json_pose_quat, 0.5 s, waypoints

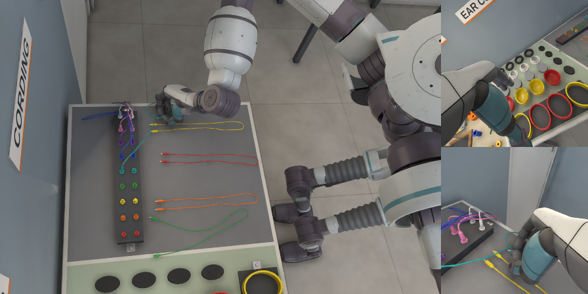R 716 -205 -1, 39 15 -91, 36 -93 0, 0, tips 25 47 133, 27 68 135, 8 55 91. L 435 518 252, 0 0 -100, -100 0 0, 119, tips 21 14 152, 30 -130 154, 6 -130 154. Base. Camera 805 437 1068, -22 -44 -87, -98 11 19
{"right": {"position": [0.716, -0.205, -0.001], "rotation": [0.041, -0.960, -0.180, -0.210], "gripper": 0.000, "thumb": [0.025, 0.047, 0.133], "index": [0.027, 0.068, 0.135], "middle": [0.008, 0.055, 0.091]}, "left": {"position": [0.435, 0.518, 0.252], "rotation": [0.000, -0.707, 0.707, 0.000], "gripper": 0.119, "thumb": [0.021, 0.014, 0.152], "index": [0.030, -0.130, 0.154], "middle": [0.006, -0.130, 0.154]}, "base": [0.000, 0.000, 0.000]}

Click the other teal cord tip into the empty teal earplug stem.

{"right": {"position": [0.717, -0.204, 0.030], "rotation": [0.040, -0.960, -0.189, -0.201], "thumb": [0.024, 0.051, 0.132], "index": [0.028, 0.064, 0.133], "middle": [0.009, 0.055, 0.083]}}
